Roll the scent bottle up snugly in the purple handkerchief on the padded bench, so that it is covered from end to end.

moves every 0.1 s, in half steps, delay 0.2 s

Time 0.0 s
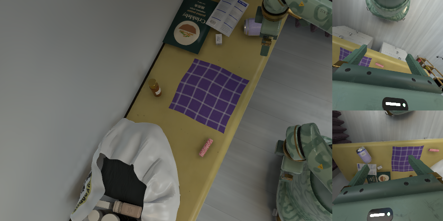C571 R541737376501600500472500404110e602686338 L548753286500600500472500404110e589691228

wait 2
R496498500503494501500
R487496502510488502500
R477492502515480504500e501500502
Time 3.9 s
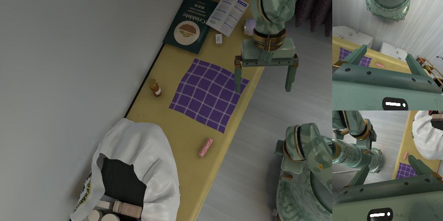C571 R529707325496587450400496501110e583636397 L548753286500600500472500404110e589691228

hold
hold
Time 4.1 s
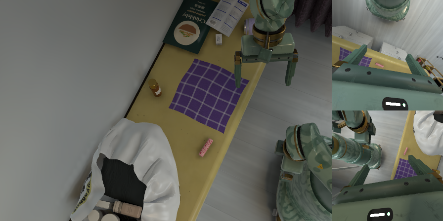C571 R529707327497588453400497500110e583636397 L548753286500600500472500404110e589691228

hold
hold
R499498498
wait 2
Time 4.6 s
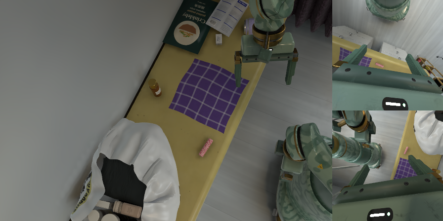C571 R529707327497588453400497500110e583636397 L548753286500600500472500404110e589691228

hold
B502499497
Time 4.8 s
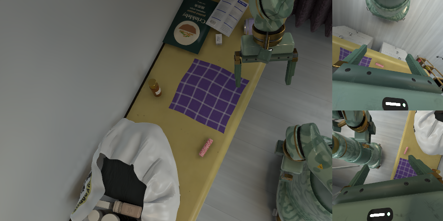C571 R529707327497588453400497500110e583636397 L548753286500600500472500404110e589691228

B507495490
B513490480
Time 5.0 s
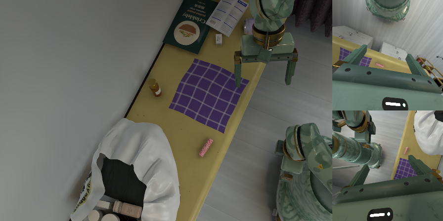C571 R529707327497588453400497501110e583636398 L548753287500600500472500404110e589691228

B519486471
B523483464
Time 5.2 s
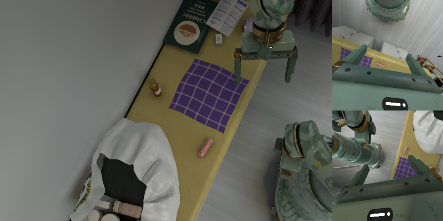C571 R528706332495588454400496503110e584636401 L546753291500600500470500405110e586691232

B525481461
B525481461
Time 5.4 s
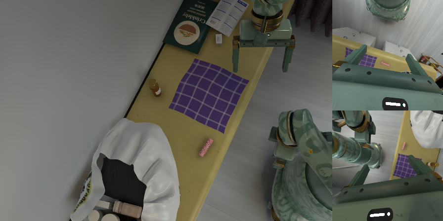C571 R527707342493588454400497509110e587636408 L543753300500600500465500407110e579691238

B523482464
B520485470
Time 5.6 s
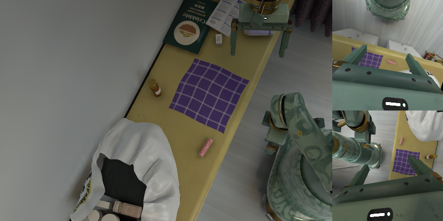C571 R527707353490588454401497515110e591636415 L540753310500600500459500409110e573691246

B515489478
B508494488
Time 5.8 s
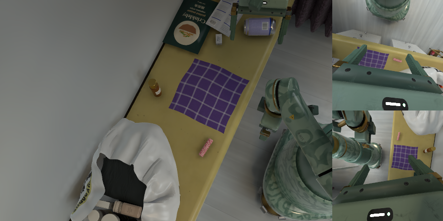C571 R527707362488588454402497519110e594636420 L538753319500600500455500411110e568691253

hold
hold
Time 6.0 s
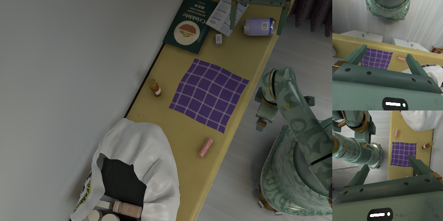C571 R527707366487588455402497521110e596636423 L537753323500600499453500412110e566691256

hold
hold
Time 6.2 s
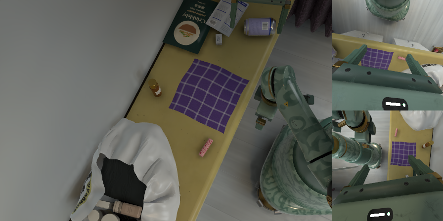C571 R528707365487588455402497521110e596636423 L538753322500600500453500412110e566691256

hold
hold
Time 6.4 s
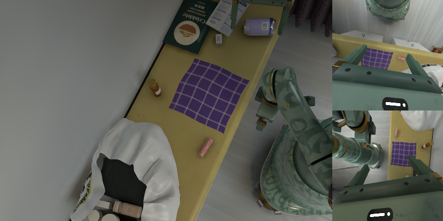C571 R528707365487588455402497521110e596636423 L538753322500600500453500412110e566691256

hold
R501498497500500500460 L478486509503500507497
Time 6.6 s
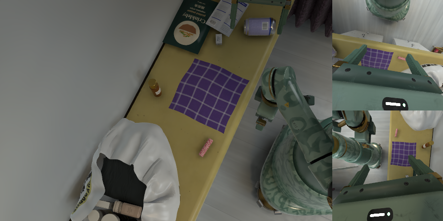C571 R528707366487588455402497521110e596636423 L538753322500600500453500412110e566691256

R501498497500502500460 L452474521507500514491
R499500498500502500460 L427462533511500519500
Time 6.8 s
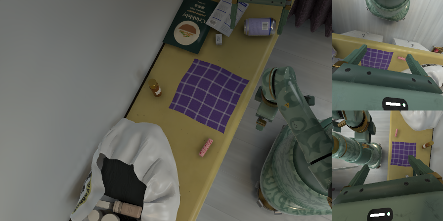C571 R528707365487588455402497521092e596636423 L536752323498600501453500412107e565691256

R500500500500500500460 L410452539513500523494
R500500500500500500469 L405448542515500526500
